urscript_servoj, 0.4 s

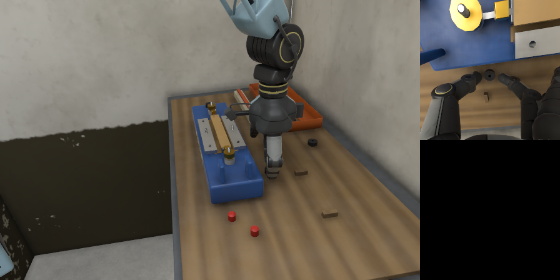R joints 16 40 3 106 -3 34 -54, 680 -153 44, 0 0 -100, 73 68 0, 33, tips 0 -29 176, 30 125 157, 0 27 178, -30 124 157. Torso joints 497. Camera 197 -488 455, 57 65 -50, 72 -69 -7
servoj([0.2741, 0.6961, 0.0461, 1.8532, -0.0577, 0.5984, -0.9411])
rq_move(200)
set_thumb([0.000, -0.029, 0.176])
set_index([0.030, 0.125, 0.157])
set_middle([0.000, 0.027, 0.178])
set_ring([-0.030, 0.124, 0.157])
set_torso([0.497])

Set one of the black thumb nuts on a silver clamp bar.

servoj([0.2738, 0.7121, 0.0456, 1.8530, -0.0592, 0.5805, -0.9403])
rq_move(202)
set_thumb([0.000, -0.028, 0.176])
set_index([0.030, 0.124, 0.157])
set_ring([-0.030, 0.125, 0.157])
